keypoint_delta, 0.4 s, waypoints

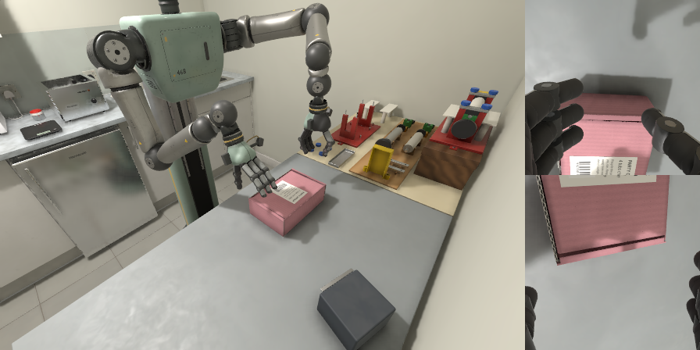R -50 462 567, 30 91 -28, 66 -40 -63, 126, tips 0 -76 145, 23 75 146, 0 74 147, -23 74 147. L 184 449 754, 6 100 -4, 72 -8 -69, 49, tips 0 34 145, 23 -33 147, 0 -32 147, -23 -33 147. Base. Camera 613, -2 59 80, 100 4 0

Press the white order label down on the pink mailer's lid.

R442484468520500478505480492t500500500i500500500m500500500r500500500 L506485549502501497496501503t500500500i500500500m500500500r500500500 B500500500
